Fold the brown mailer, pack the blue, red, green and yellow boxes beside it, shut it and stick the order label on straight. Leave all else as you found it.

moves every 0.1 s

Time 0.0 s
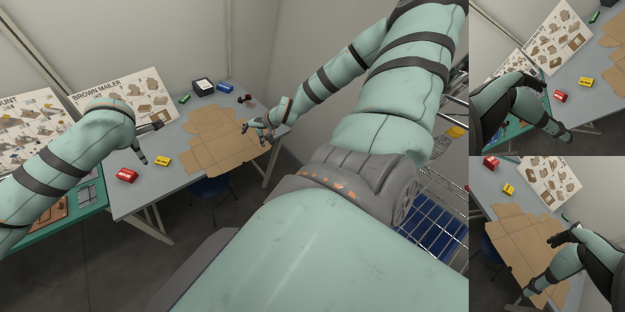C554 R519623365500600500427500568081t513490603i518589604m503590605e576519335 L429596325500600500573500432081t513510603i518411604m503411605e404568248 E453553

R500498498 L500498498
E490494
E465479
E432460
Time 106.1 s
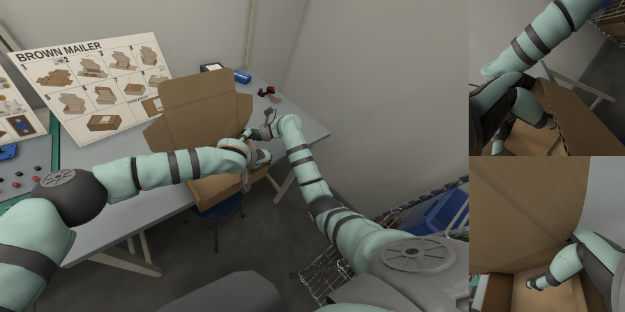C551 R503607353418515445461555574062t512502605i518577606m504576605e571609292 L529613335507594533413522455038t513488605i518438605m504437605e440566279 E478540

L496500495t500490498m500503499
L496501495i500505499
L498503496t501493499i500506499m500503500
Li500507499m500503500
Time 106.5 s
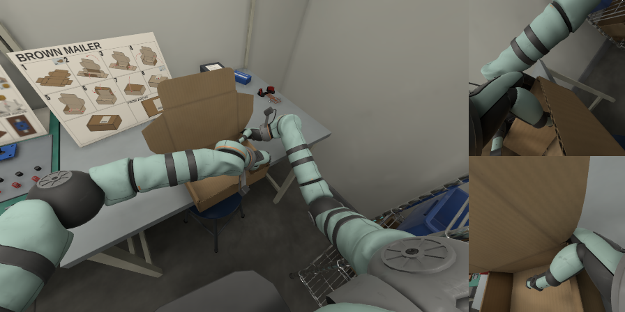C551 R503607353418515445461555574062t512502605i518577606m504576605e571609292 L528614334507594533414522455029t512481604i518440605m504440605e438567278 E478540

L498502498t501494499i500508498m500503499
L498502499t501494499i500508498m500503499
Lt501491498i500508498m500504499
Lt501491499
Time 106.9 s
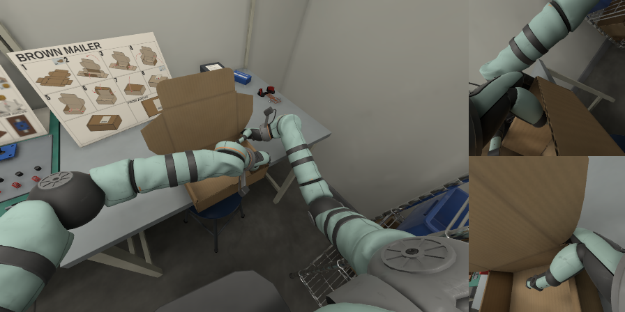C551 R503607353418515445461555574062t512502605i518577606m504576605e571609292 L528614334507594533414522455023t513479604i518443604m504443604e438568278 E478540

Lt501490498i499509499
Lt501489497i499510498m500504499
L500500499t501488497
Lt502487497i500511497
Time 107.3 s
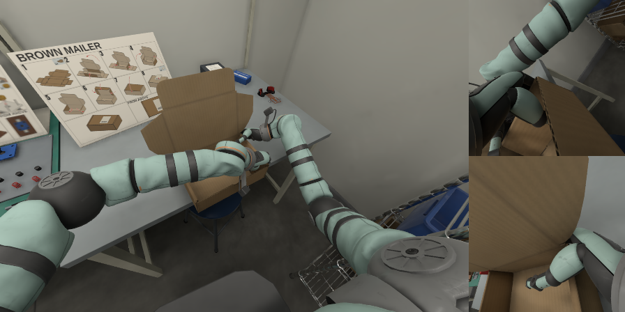C551 R503607354418515445461555574062t512502605i518577606m504576605e571609292 L528614334507594532414522455022t512479604i517444605m504444604e438567278 E478540

L500499499t502486496m500504499
Lt502485496i500511497
Lt502484495i499512496m500504498
Lt502481495i499514496m500506498
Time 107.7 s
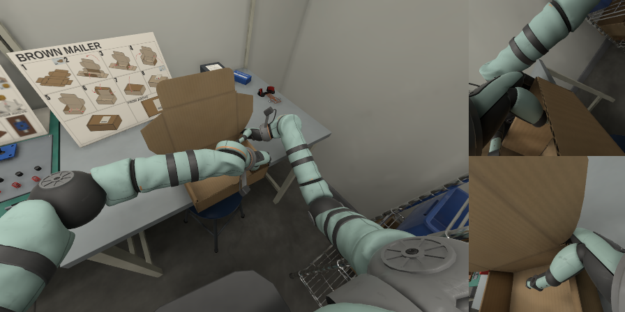C551 R503607353418515445461555574062t512502605i518577606m504576605e571609292 L528614334507594532414522455020t513478604i517445604m504444604e439567278 E478540

L500499499
Lt503480493i500515495m500507498
hold
L500499499t503478493i500515495
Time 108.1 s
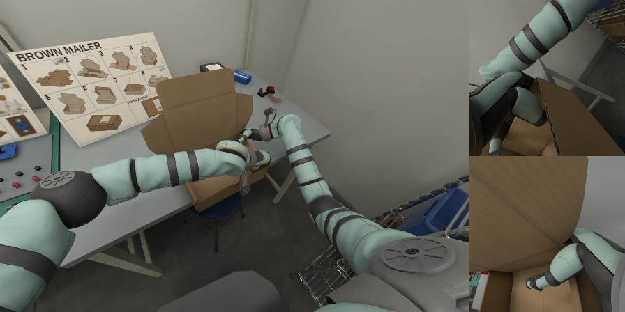C551 R503607353418515445461555574062t512502605i518577606m504576605e571609292 L528614334507594532413522455018t513476604i518446604m503446604e439567278 E478540

Lt503478492i499516494m500507497
Lt503476491i499518493m500509497
hold
Lt503475490i499519493m501509497
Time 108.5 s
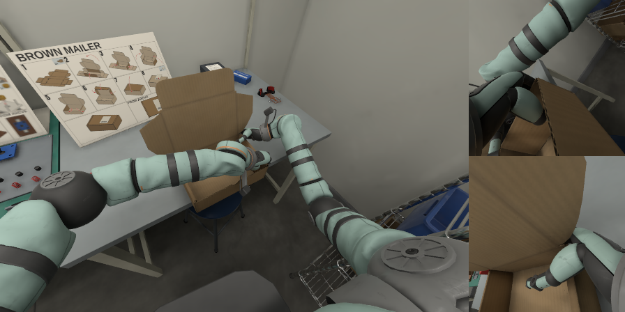C551 R503607353418515445461555574062t512502605i518577606m504576605e571609292 L528614334507594533413522455010t513473603i519450604m503450603e439567278 E478540

L499497499t503475489i498518493m501508497
L499495499t502480492m500506499
Lm500506498
Li501516493m500507497
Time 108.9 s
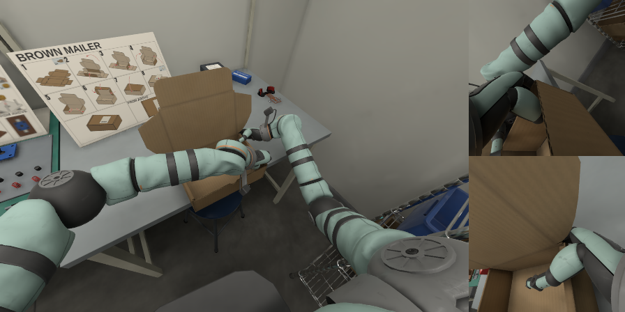C551 R503607353418515445461555574062t512502605i518577606m504576605e571609292 L528614334507594533413522455004t512469603i515453603m503452603e439567278 E478540

Lt504479491m501508497
hold
hold
hold
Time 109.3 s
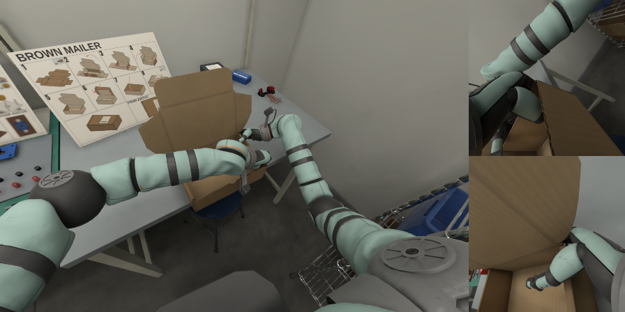C551 R503607353418515445461555574062t512502605i518577606m504576605e571609292 L528614334507594533413522455004t512470603i516453604m504453604e439567278 E478540

R500501497506500502500 L500499498
R500504496511499505500 L500500498
R500505495513499506500 L500501498t503479491i501514494
R500505495513500506500
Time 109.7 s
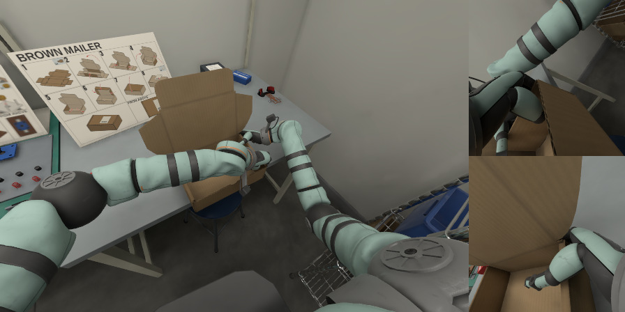C551 R503609353417518447457540581062t515502605i518577606m504576605e570612288 L528614334507594533413522455004t513470603i518454604m504453604e439567278 E478540

R499507495513500506500
R500509495511500506500e486511487 L500500499t503476489i497515493m500508495
R500509495507500505500t493501500 Lt503473487i496517492m500510495
Rt489501499 Lt504470484i496518490m500510494
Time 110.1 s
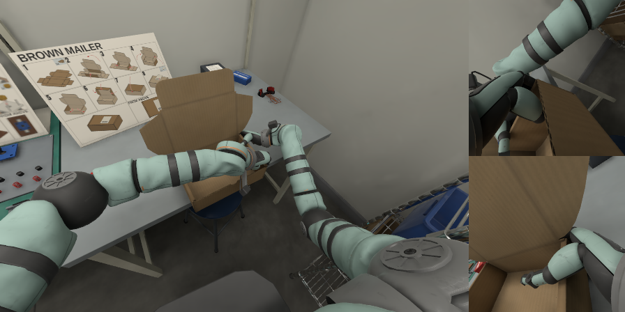C551 R503609353417522448454527585063t521501605i518577606m504576605e566614286 L529615335507594533414522455004t514470603i520454604m505453603e440568279 E478540

Rt487501499
Rt486501499 Li497519490
R500507496499501504500t485500499i500501500m500501500 Lt503477489i499514493m499508495
R499504497493501501500t485500499 Lt501492497i500505498m499503499
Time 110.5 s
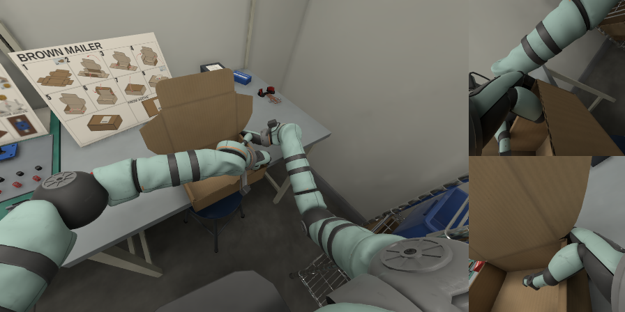C551 R503609353418523448454528584063t518502604i518577606m504577605e567614287 L529615335507594533413522455004t514470603i520454604m506453603e440568279 E478540

R497500498487502499500t486499499i500501500m500502500 Lt500501500i498499500m500499500
R497496499485502498500t488500499 Lt499501500i496498500
R498492501485501497500i500501500 Lt500501500i499498500m500498500
R504490505487501497500t497500500 Lt500501500i500498500m500498500
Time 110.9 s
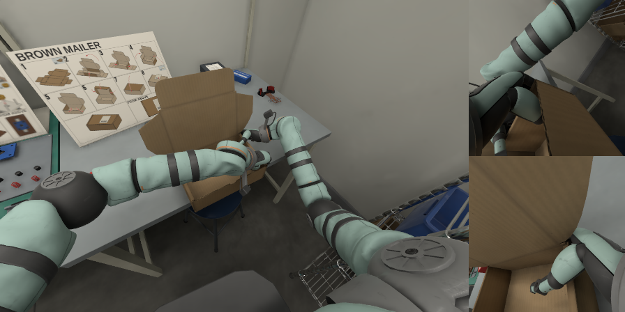C551 R503607353419517444459552575065t504500603i518578606m503578605e570610291 L529614334507594533413522455009t513473604i519452604m506451603e439567278 E478540

R513490510491501497500t505499501 L499496498t500502500i500497500m500497500
R526490517495500498500t508499501e509483517 L499483498t500507500i500493501m500493501
R538490524t507500501e510480518 L500469498t500504500i499495501m499495501
R543490526e511477519 L500457499t500506501i499493501m498493502
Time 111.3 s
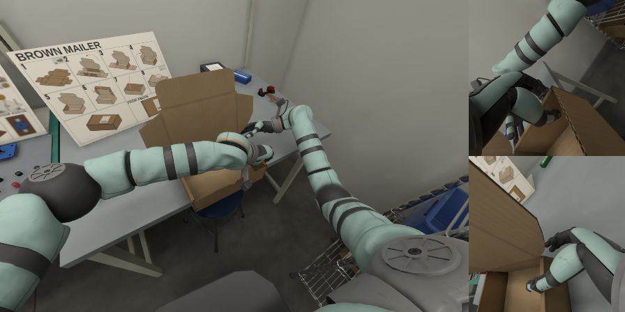C551 R516604362419515443460557572066t511500604i518578606m503578605e575603298 L529605334507594533413522455020t513478604i518446605m505445604e438563279 E478540

R543488525t502501500 L499453499i499495500
R542484523501501499500t501500500 L499469498i500496500
R542481522502501498500i500501499m500501500 L496488497500499500500m499498500
R540480520505503494500 L480491491499497499500t500502500i500497500m500497500
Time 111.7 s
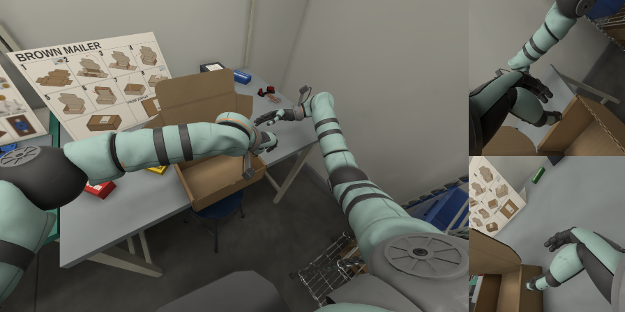C551 R535597373419518445462557573066t512500604i518578605m503579605e581591306 L527594333507594533414522454028t513481605i518441605m504441605e436555280 E478540

R536478517508505489500t500499500i500502500m500501500 L463488484498494499500
R529478512509506487500m500501500 L455488480497493499500t500503500i500496500m500496500
R523480508510507486500t500498500m500501500e511489500 L454491478496493499500t500502500i500498500m500498500
R520482506510507486500m500501500e509493499 L455495476496493499500t500504500i500496500m500496500
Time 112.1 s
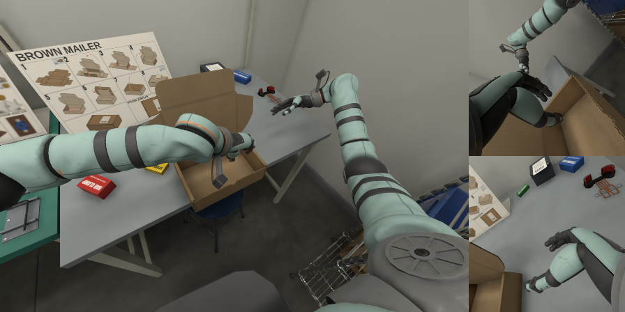C551 R548590379420541457481551584069t512498604i518580606m503580605e588582308 L508590325506595530420522445034t513484605i518437605m504437605e419553276 E478540

R518484506510507487500i499501500m500502500 L456498475496493500500t500502500i500498500m500498500
R518484506510507487500m500501500 L456499475496493500500t500504500i500496500m500496500
R518484505510507487500t501499500i500501500m500501500 L456499475496493500500t500502500i500498500m500498500e462493476
R517484505510506486500m500501500 L455499475495493499500t500504500i500496500m500496500e463491473
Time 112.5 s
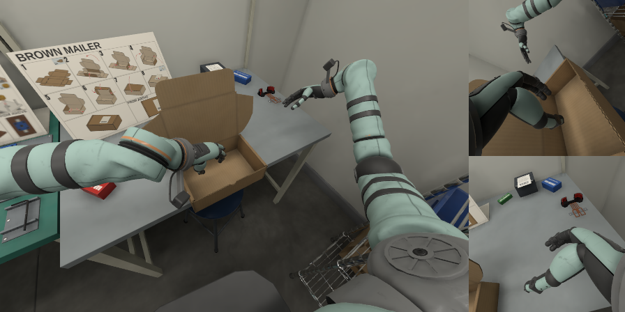C551 R557584383426562473499540592072t513497604i518582606m503581605e593580306 L488590314504597526426520435041t513487605i518434605m504433605e401552267 E478540

R517483505511506486500i500501500 L455499474495493499500t500502500i500498500m500498500
R516485505510507487500m500501500 L455499475496493500500t500505500i500496500m500496500
R516485505510507487500t500499500m500501500 L455499476496493500500t500502500i500498500m500498500
R516485506510506487500m500501500 L454500478496492499500t500505500i500496500m500496500
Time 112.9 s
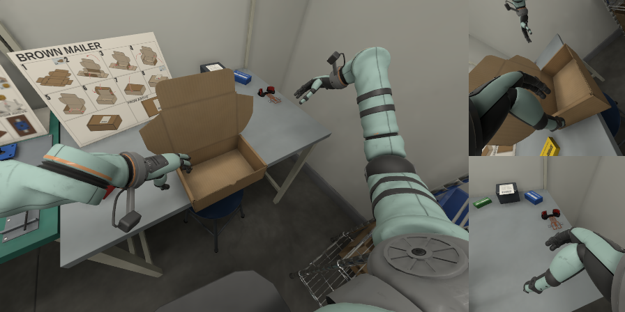C551 R565578387439579491515523596074t513496604i518583606m503582605e598576305 L469590304503598521434517427049t512491605i518430605m504430605e385549252 E478540

R517484506510506486500t500499500i500501500m500501500 L452499482496492499500t500502500i500498500m500498500
R516484505510507486500m500501500 L451499487496493500500t500505500i500496500m500496500
R516485505510507487500t500499500i500501500m500502500 L450500492496493500500t500503500
R517485506510507487500m500501500e501499500 L449501498496492499500t500505500i500496500m500495500
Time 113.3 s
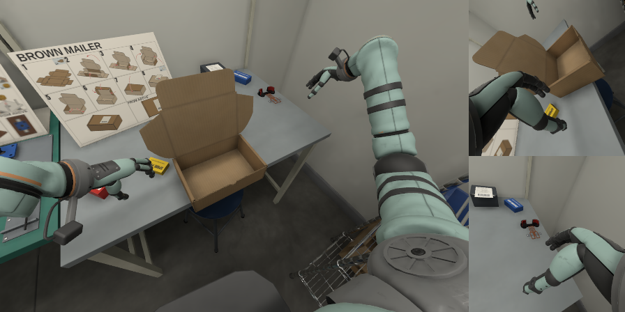C551 R573572391457590509528504596076t513495604i518584606m503584605e601573304 L447590299502599516443514419057t512496605i518426605m504426605e374544232 E478540

R518485506510507486500t500499500i500501500m500501500 L450501503496492499500t500503500m500497500
R517485506510507486500m500501500 L450501506496493500500t500504500i500496500m500496500
R517485506510506487500t500499500i500501500 L450500507496493500500
R517486506510506488500m500501500 L450500508497492500500t500504500i500496500m500496500
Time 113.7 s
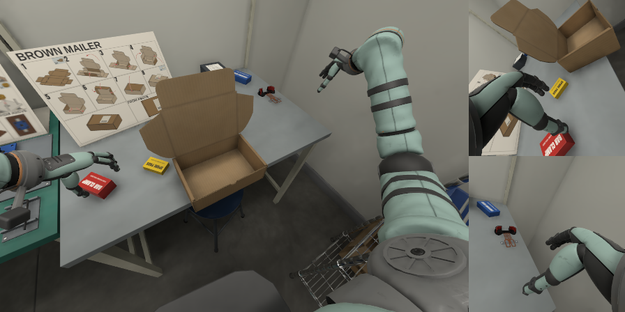C551 R581567394475594524535486592078t513494604i518585605m503585605e602572303 L428591302502599511452510413065t512500605i518422605m504422605e371539218 E478540

R515487505509506489500 L451501508497492500500
R508492502505503493500 L451501507497493499500t500503500i500496500m500497500
L452500507497493500500t500503500m500497500
R500498499 L461500506498494500500i500498500
